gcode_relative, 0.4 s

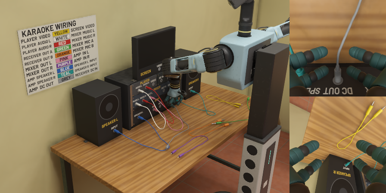R 292 -487 191, 26 15 -95, -50 87 0, 57, tips 19 -37 119, 19 37 119, -19 37 119, -19 -37 119. L 485 -18 46, 6 -1 -100, 3 100 -1, 29, tips 19 24 109, 19 -22 109, -19 -23 109, -19 23 109. Base. Camera -711 1559 1015, 61 -67 -41, -74 -67 -1

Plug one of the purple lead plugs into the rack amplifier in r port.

T1 G91 G1 X0.0 Y0.0 Z0.0 A0.0 B0.0 C0.0 S57.1
T2 G91 G1 X-69.0 Y43.9 Z27.2 A0.2 B0.2 C6.1 S32.8
